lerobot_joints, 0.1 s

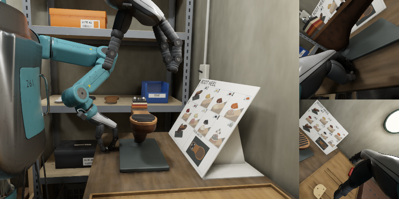R joints 68 72 -26 135 -102 102 -128, 387 -310 318, 0 0 -100, 100 0 0, 96, tips 15 -12 123, 21 106 124, 4 106 125. L joints 90 14 -126 128 38 -95 144, 346 84 15, 0 0 -100, -95 -30 0, 9, tips 14 -33 125, 24 -57 125, 7 -56 126. Torso joints 344. Base. Camera 308 -702 314, 24 96 -15, 97 -24 2
{"right_j1.pos": 68.0, "right_j2.pos": 71.8, "right_j3.pos": -26.2, "right_j4.pos": 135.1, "right_j5.pos": -101.5, "right_j6.pos": 101.8, "right_j7.pos": -128.1, "right_grip.pos": 100, "right_thumb_x.pos": 15.0, "right_thumb_y.pos": -12.0, "right_thumb_z.pos": 123.1, "right_index_x.pos": 21.2, "right_index_y.pos": 105.6, "right_index_z.pos": 124.3, "right_middle_x.pos": 4.0, "right_middle_y.pos": 106.3, "right_middle_z.pos": 125.3, "left_j1.pos": 90.3, "left_j2.pos": 13.6, "left_j3.pos": -125.7, "left_j4.pos": 127.5, "left_j5.pos": 38.3, "left_j6.pos": -94.8, "left_j7.pos": 143.9, "left_grip.pos": 10, "left_thumb_x.pos": 14.5, "left_thumb_y.pos": -32.5, "left_thumb_z.pos": 124.7, "left_index_x.pos": 24.0, "left_index_y.pos": -57.0, "left_index_z.pos": 125.4, "left_middle_x.pos": 6.7, "left_middle_y.pos": -56.4, "left_middle_z.pos": 125.9, "t1.pos": 344.1, "forward.pos": 0.0, "left.pos": 0.0, "turn_left.pos": 0.0}

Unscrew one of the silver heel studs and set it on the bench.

{"right_j1.pos": 68.0, "right_j2.pos": 71.7, "right_j3.pos": -26.2, "right_j4.pos": 135.0, "right_j5.pos": -101.6, "right_j6.pos": 101.8, "right_j7.pos": -128.2, "right_grip.pos": 100, "right_thumb_x.pos": 15.0, "right_thumb_y.pos": -12.0, "right_thumb_z.pos": 123.1, "right_index_x.pos": 21.2, "right_index_y.pos": 105.6, "right_index_z.pos": 124.3, "right_middle_x.pos": 4.0, "right_middle_y.pos": 106.3, "right_middle_z.pos": 125.3, "left_j1.pos": 90.0, "left_j2.pos": 13.4, "left_j3.pos": -126.0, "left_j4.pos": 127.1, "left_j5.pos": 38.0, "left_j6.pos": -94.7, "left_j7.pos": 144.0, "left_grip.pos": 12, "left_thumb_x.pos": 14.5, "left_thumb_y.pos": -31.0, "left_thumb_z.pos": 124.7, "left_index_x.pos": 24.0, "left_index_y.pos": -58.5, "left_index_z.pos": 124.9, "left_middle_x.pos": 6.7, "left_middle_y.pos": -57.9, "left_middle_z.pos": 125.9, "t1.pos": 343.9, "forward.pos": 0.0, "left.pos": 0.0, "turn_left.pos": 0.0}
